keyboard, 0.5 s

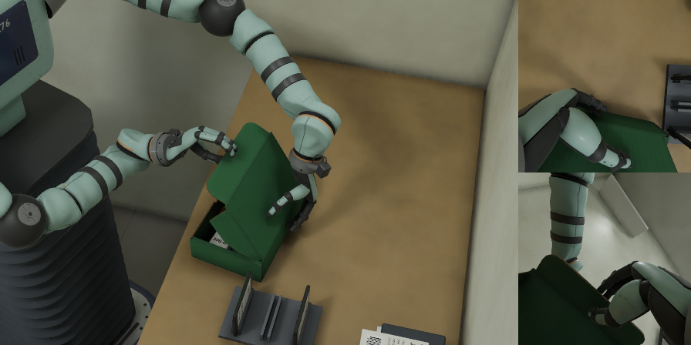R -53 1010 932, 91 27 -32, 25 -96 -11, 22, tips 13 22 104, 18 56 105, 3 57 105. L 50 1129 873, -64 55 -53, -51 -83 -24, 70, tips 12 2 104, 18 -80 106, 3 -81 105. Base. Camera 1211, 0 75 66, 100 0 0

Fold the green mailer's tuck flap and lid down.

R> x15 thumb 0 5 0 index 0 -7 0 middle 0 -9 0
